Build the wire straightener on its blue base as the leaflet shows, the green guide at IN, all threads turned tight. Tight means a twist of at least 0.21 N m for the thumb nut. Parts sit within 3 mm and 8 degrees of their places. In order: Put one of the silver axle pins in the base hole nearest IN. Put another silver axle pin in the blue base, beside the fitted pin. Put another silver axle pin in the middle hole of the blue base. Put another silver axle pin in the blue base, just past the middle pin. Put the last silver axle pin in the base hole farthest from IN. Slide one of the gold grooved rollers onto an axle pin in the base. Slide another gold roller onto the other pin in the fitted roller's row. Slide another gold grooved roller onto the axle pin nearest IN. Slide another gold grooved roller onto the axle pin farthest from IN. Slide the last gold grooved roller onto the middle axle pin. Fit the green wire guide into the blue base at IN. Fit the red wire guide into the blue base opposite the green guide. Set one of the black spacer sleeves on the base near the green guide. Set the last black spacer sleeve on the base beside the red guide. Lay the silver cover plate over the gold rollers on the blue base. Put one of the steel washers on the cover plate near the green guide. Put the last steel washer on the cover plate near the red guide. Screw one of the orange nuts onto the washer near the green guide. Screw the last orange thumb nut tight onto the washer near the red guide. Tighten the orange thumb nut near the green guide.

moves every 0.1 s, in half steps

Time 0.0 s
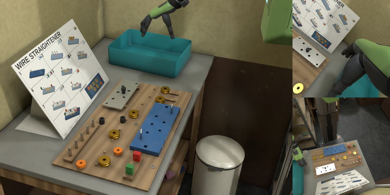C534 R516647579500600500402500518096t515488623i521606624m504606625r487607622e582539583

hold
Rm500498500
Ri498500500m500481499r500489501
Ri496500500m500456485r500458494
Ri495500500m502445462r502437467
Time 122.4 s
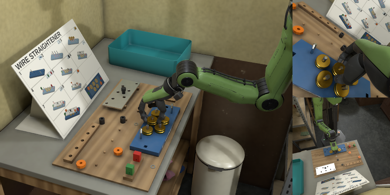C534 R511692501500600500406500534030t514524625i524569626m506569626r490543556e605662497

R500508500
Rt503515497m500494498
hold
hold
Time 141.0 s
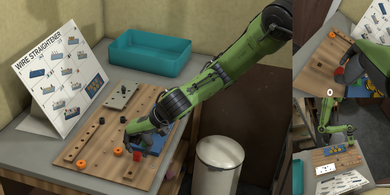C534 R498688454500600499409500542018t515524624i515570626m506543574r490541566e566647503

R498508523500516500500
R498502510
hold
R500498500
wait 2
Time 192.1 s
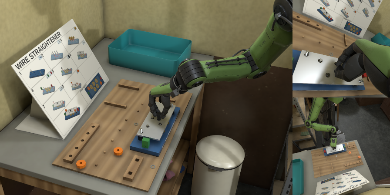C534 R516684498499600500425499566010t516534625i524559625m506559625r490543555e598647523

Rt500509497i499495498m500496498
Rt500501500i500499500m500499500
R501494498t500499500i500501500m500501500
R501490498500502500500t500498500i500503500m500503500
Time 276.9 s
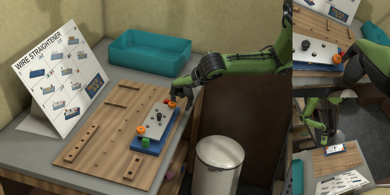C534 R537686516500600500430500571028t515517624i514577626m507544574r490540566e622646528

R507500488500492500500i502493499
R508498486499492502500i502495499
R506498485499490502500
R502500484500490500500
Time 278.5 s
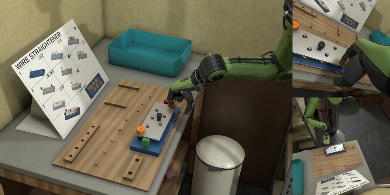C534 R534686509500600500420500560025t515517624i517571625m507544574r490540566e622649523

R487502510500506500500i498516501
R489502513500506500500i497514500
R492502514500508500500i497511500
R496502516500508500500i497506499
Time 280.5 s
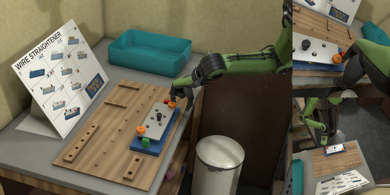C534 R537687516500600500429500571029t515517624i514578625m507544574r490540566e623645528

R508498486500490500500i502490499
R505500487500490500500i501498500
R501500486500490500500i501500500
R500500485500490500500i501501500
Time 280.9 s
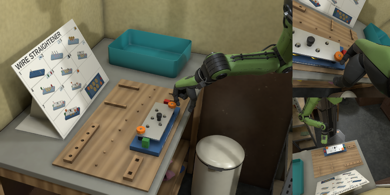C534 R539686514500600500425500566024t515517624i515570625m507544574r490540566e625645528

R498500484500490500500i501504500
R495502485499492502500i500505501
R494502487499492502500i500506501
R491502490500494500500i500507501
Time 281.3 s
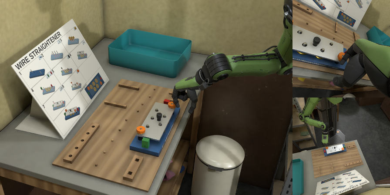C534 R538686511500600500421500561025t515517624i515571625m507544574r490540566e626646527

R487502490i501508501
R483502489500496500500i501509501
R485504494i500510501
R486504499i499511500
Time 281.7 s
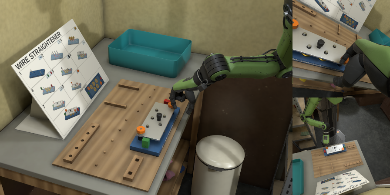C534 R536686509500600500419500559025t515517624i516571625m507544574r490540566e624648525

R485504500i499512500
R482504502500502500500i499514501
R483502504500504500500i499516501
R483502506500504500500i499519501
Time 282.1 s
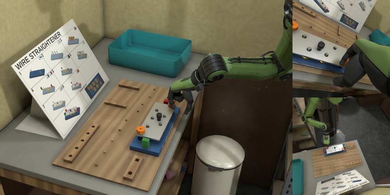C534 R534686509500600500420500560024t515517624i516568624m507544574r490540566e622649523

R484502509500504500500i498521501
R499502502500500500500i498524501
Ri498527501
Ri498527500
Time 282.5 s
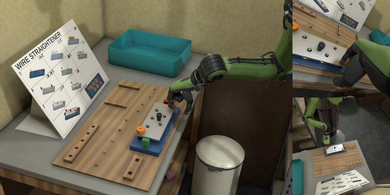C534 R534686509500600500420500561025t515517624i516571625m507544574r490540566e622649523

Ri497526500
Ri497527499
Ri497528499
Ri497528498
R494500504500500500500i497529498
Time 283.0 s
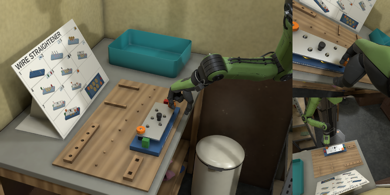C534 R535686509500600499420500561026t515517624i516572625m507544574r490540566e622649523

R494496500i496530498
R493484502500504500500i496530497
R492472503500508500500
R493476506502508501500
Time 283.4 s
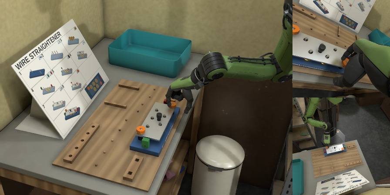C534 R534683508500600499422501562038t515517624i514596624m507544574r490540566e620650522

Ri500494501
Ri502479503
Ri503478502
R500498500i502486500
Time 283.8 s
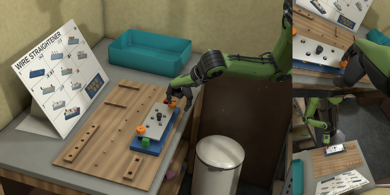C534 R534682508500600499423501564031t515517624i514583626m507544574r490540566e620650523

Rt500498501i501497501m499499503
Rt500490502i502510502m499502518
Rt500480501i505517501m498519539
Rt500476499i506522498m499552546
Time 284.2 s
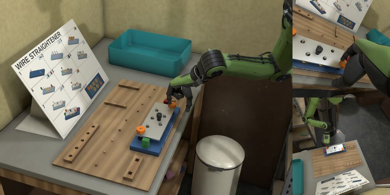C534 R534682509500600500423500564045t515507626i517589627m505546595r490540566e620650523

Rt500481497i506516497m501554531
Ri504510498m502538512
Rm501519500
hold
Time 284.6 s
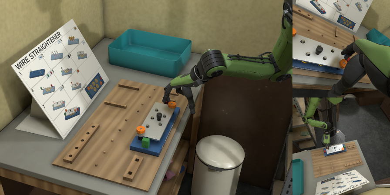C534 R534682509500600500423500564096t515489623i523606624m506601627r490540566e620650523

Rt500505501i500495501m500500499
R495502507506492496500t500516501i500486501m500489499
R488502515514482491500t500517502i500486501
R485500516518474488500t500514501i500489500m500488500
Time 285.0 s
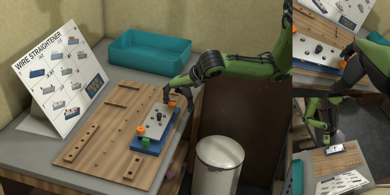C534 R533682510503600504419500559077t515502624i523593626m506595625r490540566e618650523

R489500511520470488500t500513500i500489500m500487501
R493502506517468489500t500511500i500489500m500488501
R496500505518468492500t500510500i500490500m500488500
R496500505517468494500t500501500i501500500m500499500
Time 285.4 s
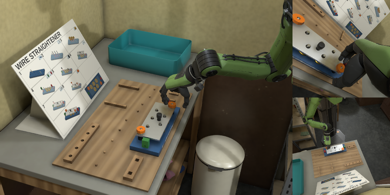C534 R531682513508598518408500540050t515515625i523580626m506581626r490540566e617650523

R495500507517466496500t501512498i500495499m500494498r500500499
R495502507517468496500t500502500i500495500m500495500r500500501
R495502507517468496500t500502500i500495500
R494502509519470497500t500504500i500497500m500498500r500500501
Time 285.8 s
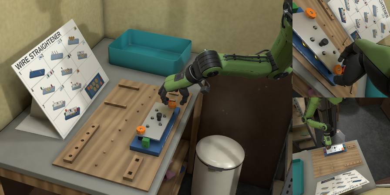C534 R530682515506595532401500517040t515520624i524575626m506575625r490540566e618649525

R492500514518472498500t500499500i500499500
R493500512511482500500t500499500
R496502505504492500500
hold
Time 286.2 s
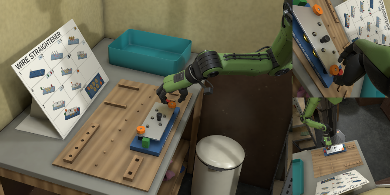C534 R529682517502591541400500503039t515520624i524574626m506574625r490540566e619647527

hold
R501510498500496500500
R501520498500492500500
R501524498500492500500
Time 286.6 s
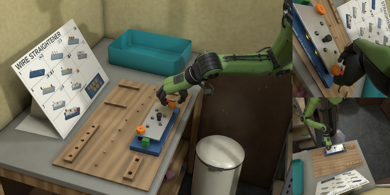C534 R529684517500591541400500500039t515520624i524574626m506574625r490540566e620647527

R501520498499494502500
R501512498
R500504500500498500500
R500502500
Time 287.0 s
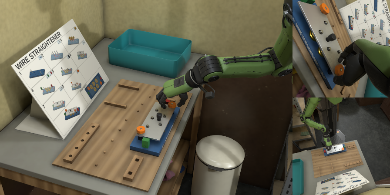C534 R529687517499591540400500497039t515520624i523574625m506574625r490540566e621647527

hold
Rt500504500i500496500m500497501
Rt500505500i501495500m500496501
Rm500496500
